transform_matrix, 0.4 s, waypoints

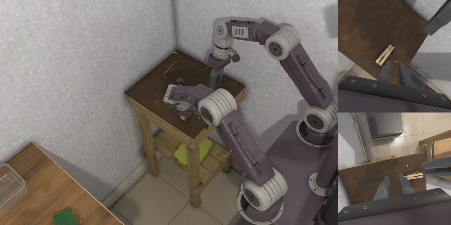R 508 -155 891, -1 26 -97, -4 96 26, 29. L 519 -15 843, 12 -48 -87, -91 -41 10, 24. Camera -143 733 2053, 47 -43 -77, -74 -66 -8
right matrix: -0.999 -0.045 -0.008 0.508 -0.045 0.965 0.259 -0.155 -0.004 0.259 -0.966 0.891; gripper: 0.029
left matrix: 0.406 -0.906 0.120 0.519 -0.775 -0.411 -0.480 -0.015 0.484 0.101 -0.869 0.843; gripper: 0.024

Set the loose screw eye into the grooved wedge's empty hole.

right matrix: -0.999 -0.044 -0.009 0.509 -0.045 0.965 0.258 -0.155 -0.002 0.258 -0.966 0.891
left matrix: 0.574 -0.815 0.083 0.512 -0.780 -0.574 -0.248 -0.024 0.250 0.077 -0.965 0.838; gripper: 0.030
